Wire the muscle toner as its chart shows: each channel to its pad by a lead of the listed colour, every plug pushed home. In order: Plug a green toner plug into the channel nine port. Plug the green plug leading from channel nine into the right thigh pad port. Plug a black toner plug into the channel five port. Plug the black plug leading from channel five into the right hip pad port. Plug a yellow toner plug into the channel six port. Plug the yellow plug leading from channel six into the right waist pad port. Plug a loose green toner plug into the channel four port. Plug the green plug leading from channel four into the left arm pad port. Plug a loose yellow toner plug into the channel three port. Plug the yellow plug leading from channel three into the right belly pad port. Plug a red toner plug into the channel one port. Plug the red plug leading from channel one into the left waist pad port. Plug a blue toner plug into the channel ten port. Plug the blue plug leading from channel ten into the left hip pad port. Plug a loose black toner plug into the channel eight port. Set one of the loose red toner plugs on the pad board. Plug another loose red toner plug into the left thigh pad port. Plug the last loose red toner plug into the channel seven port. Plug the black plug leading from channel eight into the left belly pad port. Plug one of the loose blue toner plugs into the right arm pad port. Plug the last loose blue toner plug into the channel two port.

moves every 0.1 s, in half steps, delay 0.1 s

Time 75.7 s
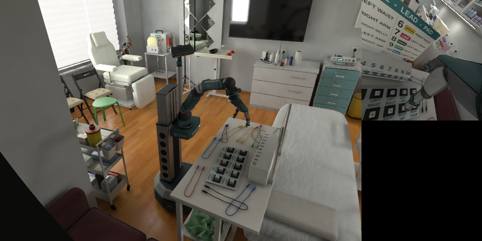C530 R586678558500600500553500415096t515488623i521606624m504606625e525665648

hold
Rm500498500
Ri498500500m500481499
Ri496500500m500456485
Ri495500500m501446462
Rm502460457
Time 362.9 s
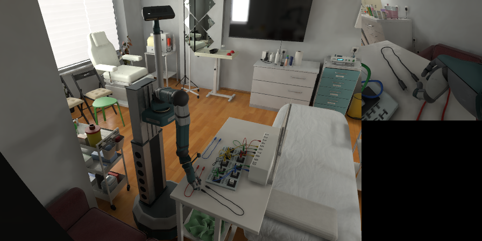C530 R521762505556582488479500402009t518529606i518564608m507544574e494633543

R537516468497506485500
R532528473498504487500
R515534486499502495500t500505500i501495500
R503522495
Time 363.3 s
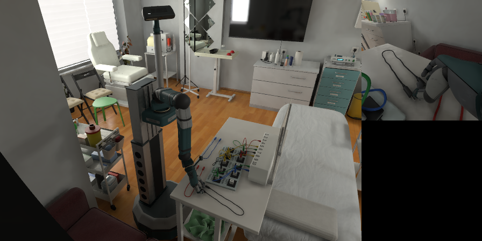C530 R527766500562577485476501403009t518529606i518564608m507544574e496641542

Ri500495500
R499506502500500500500t499498500i499500500
Rt499500499i500499499m500500499
Rt500502498i501497498m500500497
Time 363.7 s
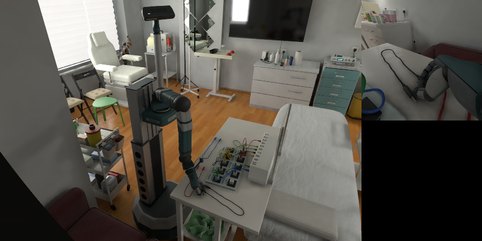C530 R528767499562577484476500403004t518532606i518560607m507544574e497641542

R496502502t500504498i501496498
R489488496500502500500m500500497
R477474484500506500500t499504499i500495499m500500497
R459478471500510500500t500502500i500497500m500500497
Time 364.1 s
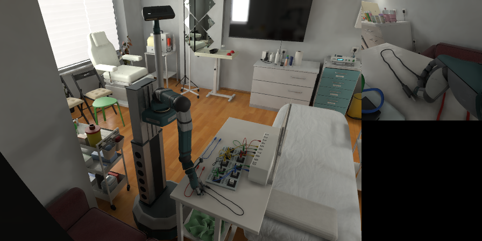C530 R526766498562577484475500403002t518534605i519558606m507544571e495639541

R448494463500514500500t500500501i500499501m500500497
R459518471500510500500t500501500m500500497
R480530486i500499500
R493522496500502500500m500500501
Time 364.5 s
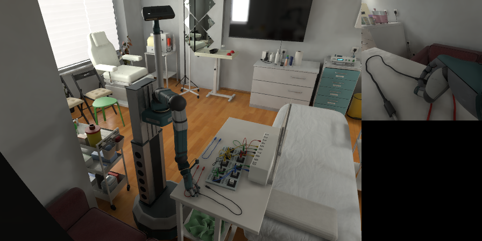C530 R518767492561577479467500405001t518534606i519558607m507544567e490641539

R496508500501500503500t500499500i500500499m500500502
R498506499505490515500
R500506500509480528500t499500500
R500504500509468540500i500501501
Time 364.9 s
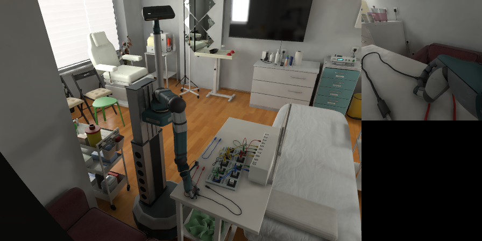C530 R517768492556581483472500404002t520533605i519557606m507544568e489639539

R501502498509460547500
R501502498505454547500
R501504498502450545500t497500500
R503504502498448543500i499500501
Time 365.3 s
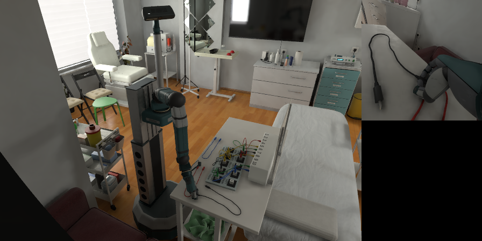C530 R516768492529596499501499400002t520534605i519558606m507544568e489633541

R503504502493446540500t497500501
R503504502489446538500
R503504502486446536500
R505504503482444536500
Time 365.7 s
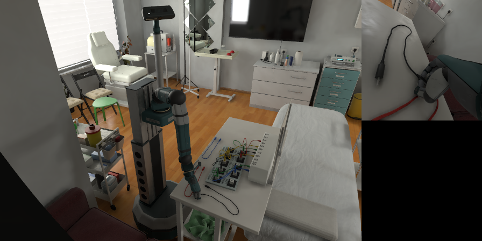C530 R515768492500600499539499408002t517534606i518558607m507544568e491632542

R505504503480446535500i500499501
R503504502475446534500
R502506504472448532500
R502506504467452529500i500499501
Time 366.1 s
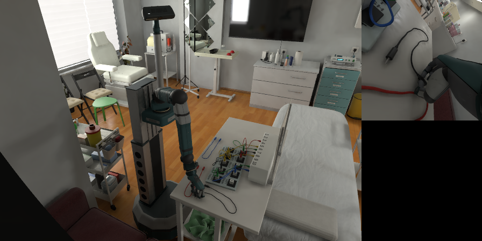C530 R515767491480595478571499430002t517534606i518558607m507544568e493632543

R501506505462454529500t501500500
R500506504462460526500
R500508504465468521500t501498501i500501501
R499508502478480515500i499501501
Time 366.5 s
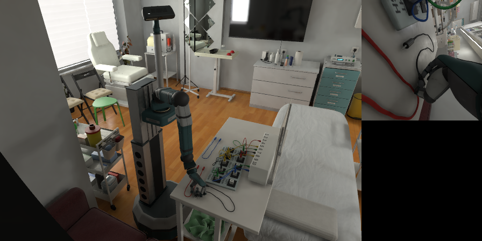C530 R515767490474581447589499455002t518534606i518558607m507544568e495636542

R499508502492492507500t500497501i499502501
Rt501498500
Rt501500500i500501501m499499506
Rt501503500i500498500m500499504
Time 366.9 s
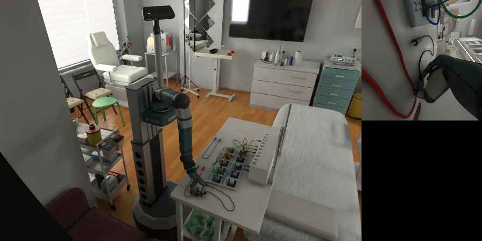C530 R515766490475575439592499461004t517532605i518558607m507544569e495637542

Rt501505499m500500499
Ri501496499m500500497
R497504501t501504499m500500497
R497490501t501505499i501496499m500500497
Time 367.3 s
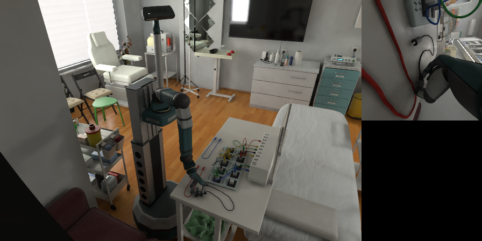C530 R515766490475575440592499461001t517534605i519558607m506543569e495637542

R499474502m500500497
R500460500m500500497
R500460500t500503498i500497499m500500497
R500476500t500502499i500498500m500501498
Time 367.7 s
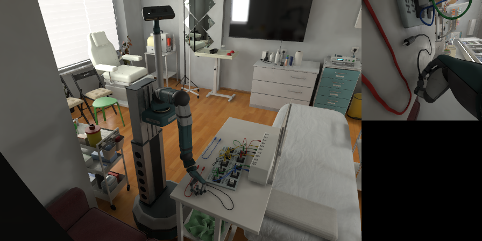C530 R515761490474576440592500461001t518534606i519558607m506543566e494631544

R500492500m500501500
Ri500498499m500500502
Rm500500502
R500494500t500503498i500497498
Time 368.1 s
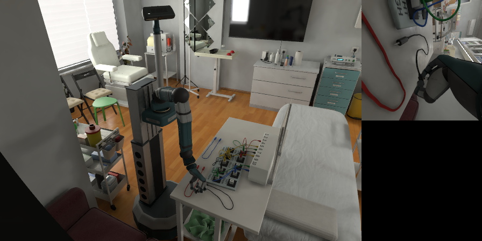C530 R515759490474576440592500461001t517534606i518558608m506544566e494629544

R500470500t501505497i501495497m500500499
R500440500t501506497m500501498
R504408500499498502500
R518388506500492504500i501495498m500501498
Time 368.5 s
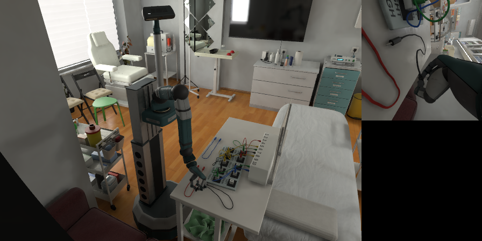C530 R515750490474575440592500461002t518534606i519557607m506545565e492619549

R555402516501478514500t501507497i501494498
R592432528502462524500t501508496i501493497
R620466540502452532500t501507497i501494497m500500499
R630490551501446533500t501508496i501493497
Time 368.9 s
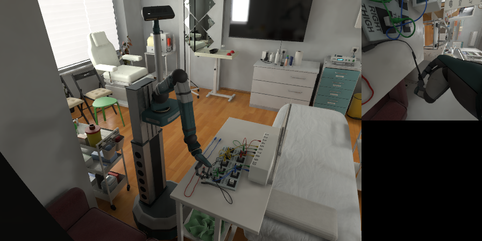C530 R529731494477572435597512480002t518534606i518557607m506545563e496606561

R631498560500444532500t501510495i502492496
R630500571498444531500t501511494i502491495
R628502579496444530500t501512493i502490494
R625502584497444529500t502513493i502489493
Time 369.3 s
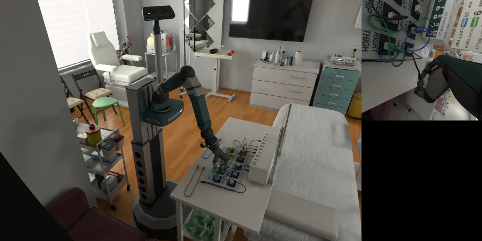C530 R557731507489567427591536520001t517534606i519557608m506545563e508607570

R618502592496444527500
R612500598494442526500t502513493i500488493
R606500604494442526500
R601502608495444525500
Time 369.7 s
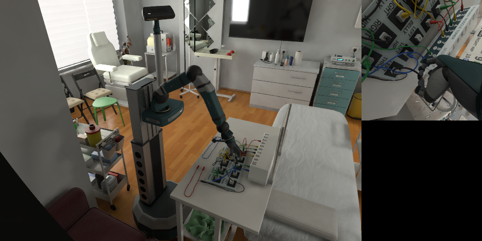C530 R582731525507564423566555552000t516536605i521557608m506545563e518610580

R595504611494444522500
R585510608495448520500
R557544577496464514500
R527576537499482506500
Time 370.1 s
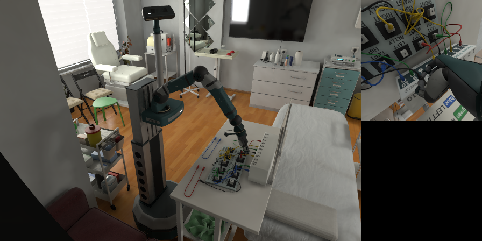C530 R601733547526563427532565569000t516536606i518557608m506545563e528616589

R512584512
R508574502
R505558503
R501544503
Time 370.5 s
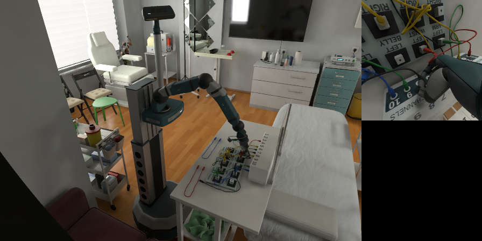C530 R604750550528564428527566570000t517536606i519557608m506545563e533628587

R500526500t502511495i502489494
Rt502507497i501493496
Rt502508496i502491495
Rt502510496i502490495
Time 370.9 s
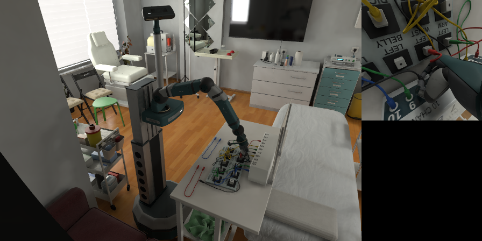C530 R604754550528564428528566570001t517535606i518557608m506545563e534631587

Rt502511495i502489494
Rt502513494i502488493
Rt503513493i503487492
hold
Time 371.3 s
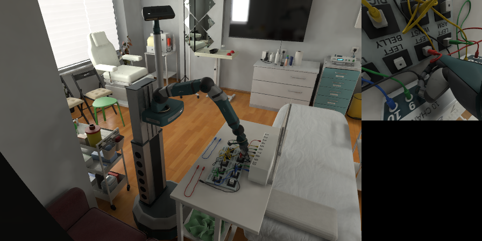C530 R604754550528564428528566570000t516536606i520557608m506545563e534631587

Rt503511494i501489493
Rt502510495i502490494
Rt502508497i502492496
Rt501506497i501494496
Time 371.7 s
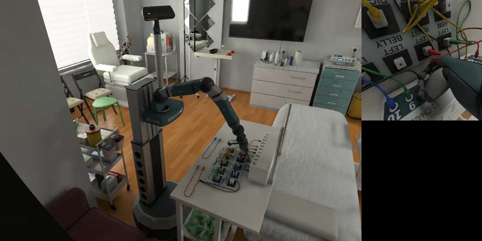C530 R604754550528564428528566570000t516535606i518557608m506545563e534631587

R499502497499502497500t502506497
R498504496501512487500
R496508495504524477500t502507497i502493496
R496508495505526475500t502509496i502492496
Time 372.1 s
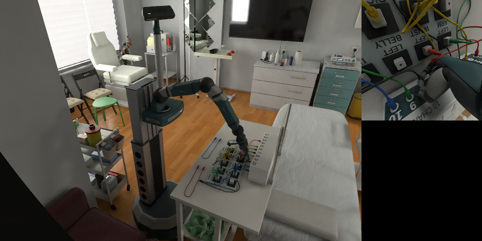C530 R604755550527563427536564568001t517535606i518557608m506545563e534631587

R498506496504522477500t501507497
R499504497502512485500i500494497
Ri500493496
hold
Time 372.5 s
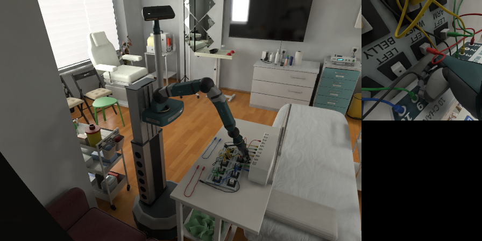C530 R604756549526561425553556564001t516535606i519557608m506545563e534631586

R500500500500500500500
hold
hold
R499500497
hold
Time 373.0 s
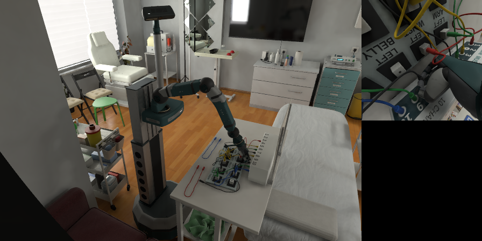C530 R604756549526562426553556564001t516535606i518557608m506545563e534631586

R498500496
R499500495
hold
hold
hold
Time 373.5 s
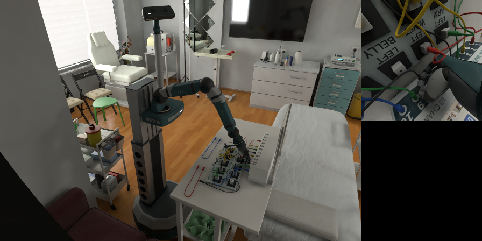C530 R603756548526561425553556564001t516535606i518557608m506545563e534631586

hold
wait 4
R501500503504498514500
R501498503508496526500
R501496503509496528500t502507497
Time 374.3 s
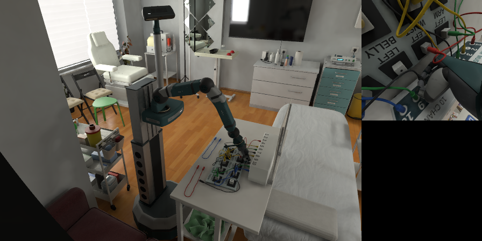C530 R603756548522564427548558566001t516535606i518557608m506545563e534631586

R501496503509496524500
R501498503505498515500t502508496
Rt501507497
hold
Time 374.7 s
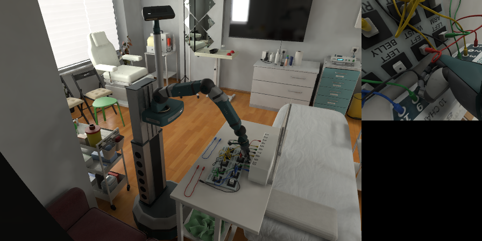C530 R603756549514570430538561569001t517535606i518557608m506545563e535633586

hold
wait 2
R499500502
hold
hold
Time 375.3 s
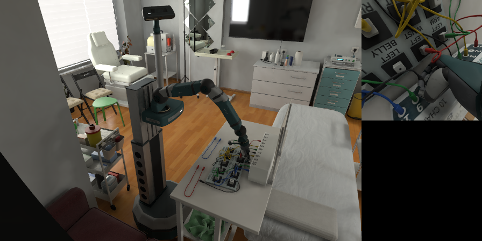C530 R603756549514570430538561569001t516535606i518557608m506545563e535633586

hold
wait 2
R505500499
R509500496
R507500495
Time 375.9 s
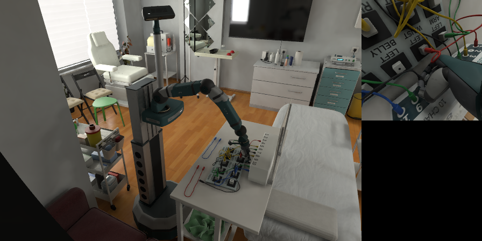C530 R604756549514571431538561569001t516535606i518557608m506545563e535633586

R505500496
R505500496
R506500497
R506500497
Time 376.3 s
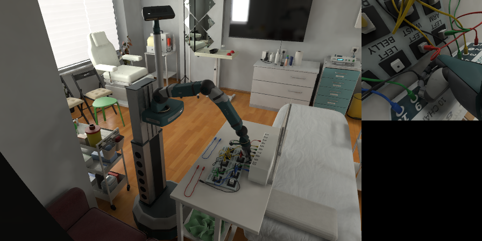C530 R605756548514571430538561569001t517535606i518557608m506545563e535634586

R506498497t502508496
R509496496t502509495i502491495
R511496497t501510495i502490494
R511496497t501512495i502489494
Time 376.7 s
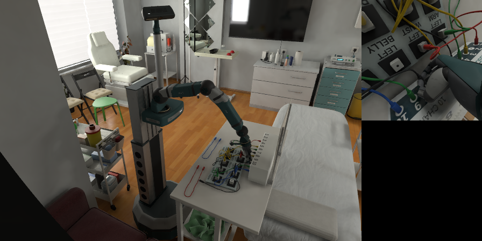C530 R606756548514571431538561570001t519535606i519557608m506545563e535635586

Rt500513494i502488493
Ri503487492
hold
hold
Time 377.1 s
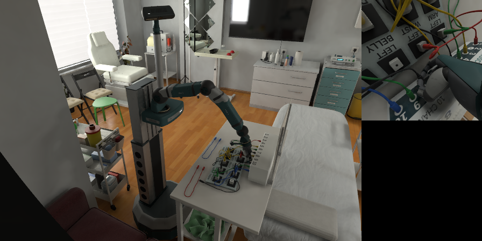C530 R606756548514571431538561570000t519536606i518557608m506545563e535635586

hold
hold
R497498501
R490500506
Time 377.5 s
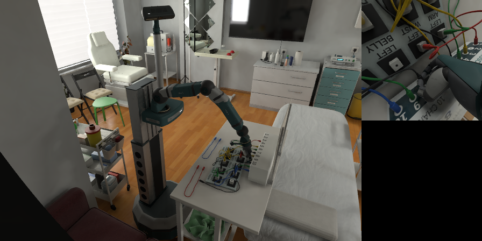C530 R606755548514570430538561569000t518536606i518557608m506545563e535634586

R490502506
R495500501t500509496i502490494
Rt500505497i502493496
Rt500505498
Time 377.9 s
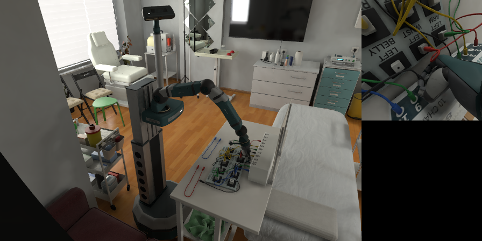C530 R604755549514570430538561569000t517536606i518557608m506545563e535634586

Ri501493496
hold
hold
hold
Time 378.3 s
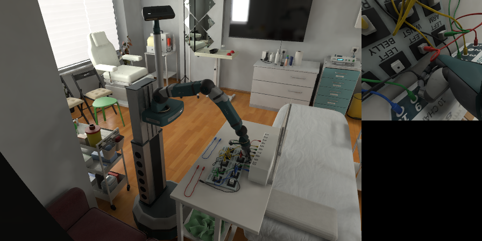C530 R604755549514570430538561569001t517535606i518557608m506545563e535634586

hold
R500472500
R500440500i501494497
R503406499502506497500t500505498
R507390495504516493500t500504498i501495497
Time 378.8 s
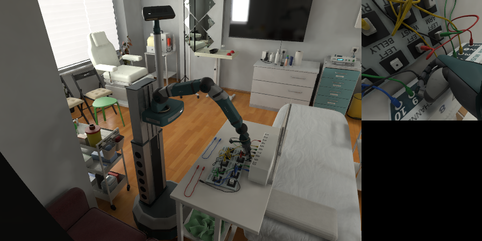C530 R604747549514570430539561569001t517535606i518557609m506545563e532625587

R519408488510536483500
R530442480517556475500t501505498i501494496
R535470476520564470500
R535482476522564466500t501503499i501496498m500500501
